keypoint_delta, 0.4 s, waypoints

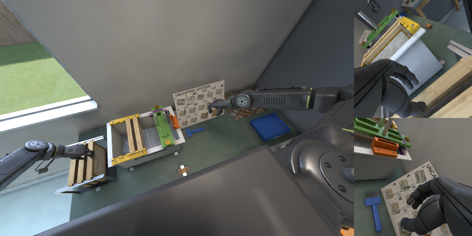R 217 567 398, 0 100 0, -81 0 58, 24, tips 13 21 104, 20 57 105, 5 57 105, -9 34 56, -18 33 50. L -497 665 170, 0 100 0, -95 0 -33, 31, tips 13 -17 105, 20 -61 105, 5 -62 105, -8 -34 55, -18 -33 50. Base. Head -19 57. Camera 864, 0 84 54, 100 0 0

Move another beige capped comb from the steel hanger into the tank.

R500500500504500498496500503t500500500i500500500m500500500r500500499l500500500 L498531500496499498504499501t500500500i500500500m500499500l500500500 B500500500 E500500
